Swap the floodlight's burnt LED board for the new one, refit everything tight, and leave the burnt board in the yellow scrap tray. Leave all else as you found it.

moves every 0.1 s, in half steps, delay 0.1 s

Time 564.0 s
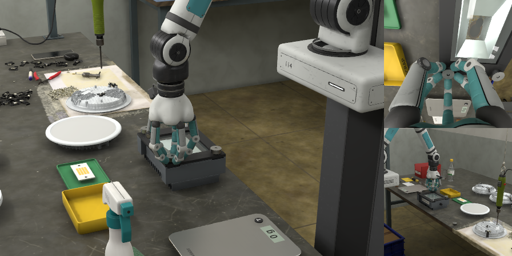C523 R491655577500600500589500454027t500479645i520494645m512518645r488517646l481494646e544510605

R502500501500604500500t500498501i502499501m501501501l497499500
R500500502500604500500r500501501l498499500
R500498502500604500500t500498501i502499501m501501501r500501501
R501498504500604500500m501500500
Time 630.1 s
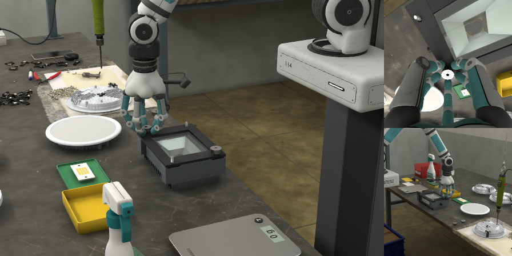C523 R473655618500600500413499451034t500475646i523493646m515520647r485520646l476492647e537512624

R500498500500604498500
R500498500500604500500
R502498501500604500500
R502498501500604500500
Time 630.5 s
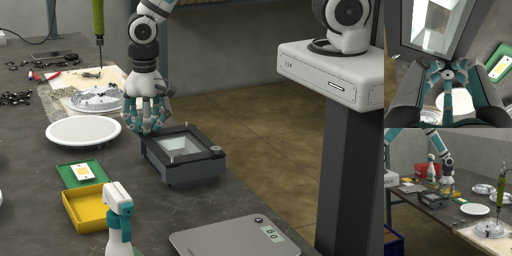C523 R473655618500600500402500518034t500475646i523493646m515520647r485520646l476492647e536512624

R502498501500604500500
R500498500500604500500
R500498500500604500500
R502498501500604500500
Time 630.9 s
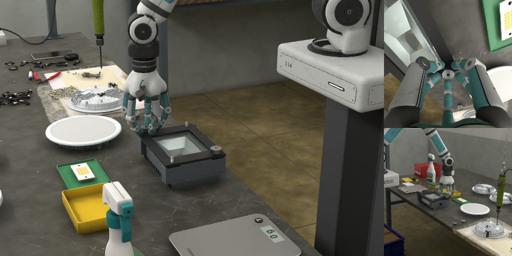C523 R473655618500600500452500588034t500475646i523493646m515520647r485520646l476492647e536512624

R502498501500604500500
R500498502500604500500
R500500502500604500500
R502500501500604500500
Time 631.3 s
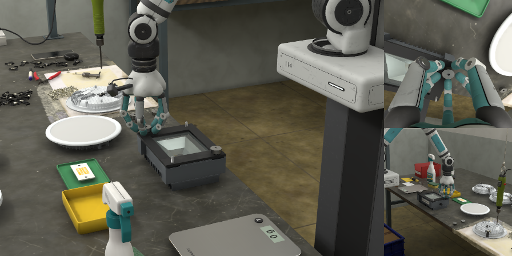C523 R473655618500600500519500598034t500475646i523493646m515520647r485520646l476492647e536512624

R502498500500604500500
R502498500500604500500
R502498501500584500500
R500498502500544500500
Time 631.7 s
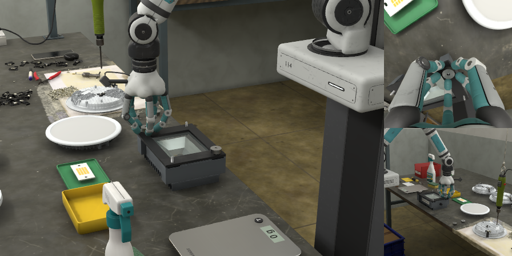C523 R473655618500600499587500548034t500475646i523493646m515520647r485520646l476492647e536512624

hold
hold
Rt500501500i499500500m499499500r501499500l502501500
R502498501500498500500t500505500i496501500m497496500r503496500l505502500
R502498501500496500500l505502500
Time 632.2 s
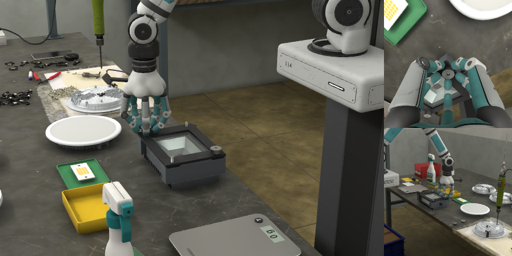C523 R473655618500600499592500538033t500475646i523493646m515520647r486520646l477492647e536512624

R502498500500494500500t500505500i495501500m497496500r503496500l506502500
R502498500500480500500t500505500i495501500m497496500r503496500l505501500
R502498501500458500500t500500499i495501500m499499500
R502500501500430500500t500503498i495501497m497496497r503497498l505502497
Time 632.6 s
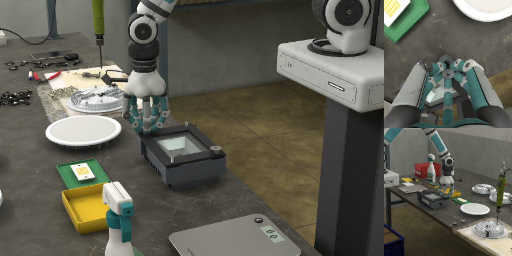C523 R473655618500600500589500545023t500480647i520494647m512516647r489516647l482494647e537512624

R502500501500410500500t500506496i491502494m495492494r505493495l509504494
R500498500500400502500t500508496i490503493m494491494r506493494l510504493
R500498500499398502500t500508496i488503493m494490494r507492494l511505493
R500496500498398500500t500508496i487503493m493489493r508491493l512505493
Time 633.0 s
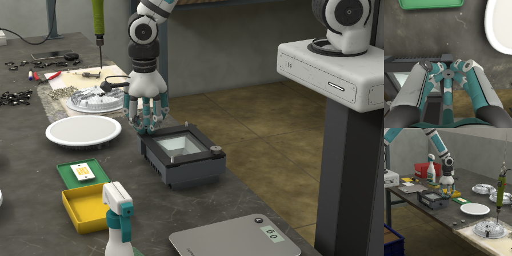C523 R473655618500600500545500589021t500481646i519495646m511515646r489514646l483494646e537512624

R500496500500396500500
R500496500500396500500
R502496500500398500500
R502496500500398500500
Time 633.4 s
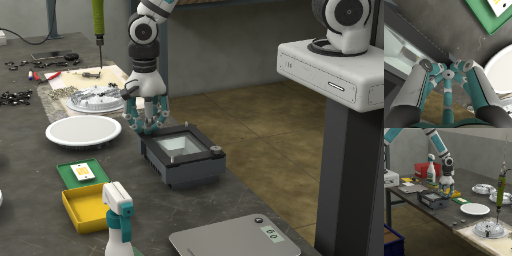C523 R473655618500600500469500595021t500482646i518495646m511515646r489514646l483495646e536512624

R502496500500396500500
R502496500498396500500
R502496500498398500500
R502496500500398502500
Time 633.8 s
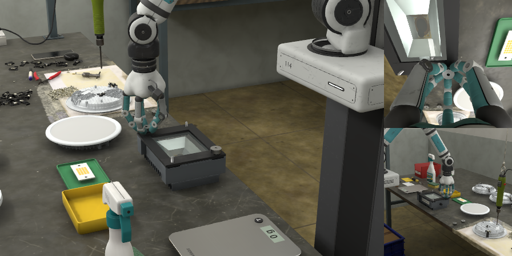C523 R473655618500600500416500555021t500482646i518495646m511515646r489514646l483495646e536512624

R501496498500398502500i487501493m493488493
R501496498500396500500
R502496500500396500500
R504496499500398500500
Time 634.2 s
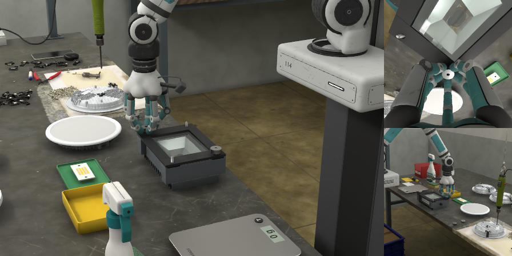C523 R473655618500600500404500471021t500482646i518494646m511515646r489514646l483495646e536512624

R504496499500398500500
R504496499500398500500
R504496499500398500500i487502494r509492494l512505493
R504496499500396500500
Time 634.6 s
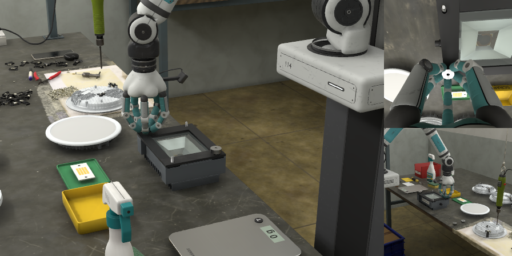C523 R473655618500600500444500417021t500482646i518494646m511515646r489514646l483495646e536512624

R504498499500396500500
R504498501500398500500
R504498501500398500500
R504496501500398500500
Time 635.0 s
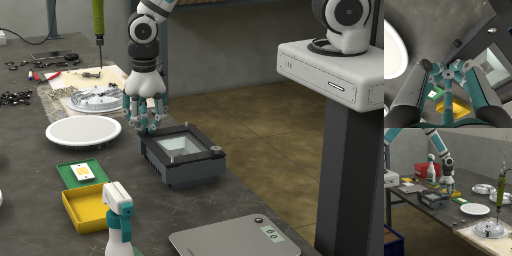C523 R473654618500600500528500404020t500481646i518493646m512514646r490515645l483495646e537512624

R502496501500398500500
R502494501500398500500i487504492m492490493r507491494l512503493
R502496501500428500500
R502498501500470500500
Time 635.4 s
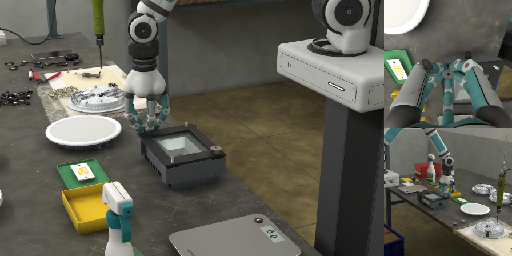C523 R473654618500600500587500451020t500481646i518493646m512514646r490515645l484495646e537512624

Ri488503494m492491494r506492495l511503495
Rt500505498i491502496m495493496r505495497l508502497
R502498501
R502490501l508503496
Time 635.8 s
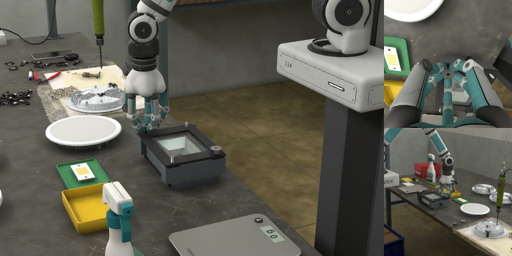C523 R473654618500600500593500463021t500481646i518494646m511515646r490514646l483494646e537512624

R502478501t500506497
R506474507500516500500
R511478518500538500500
R518484531500562500500
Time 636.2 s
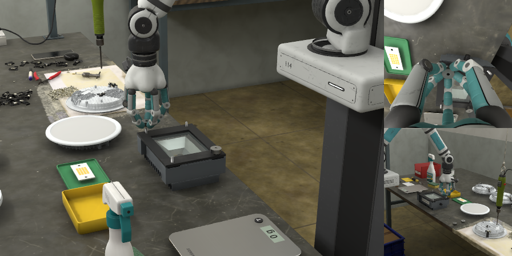C523 R474650618500600500591500459021t500481646i519494646m512514646r490514646l483495646e539510625

R525488543500584500500t500507497i489503494m494492495r505494496l509503495
R531492550500594500500t500508496i488504493m493491494r506493495l511503494
R534496554500598500500t500509496i486504493m492490494r507491495l512504494
R534496554500600500500l512504494
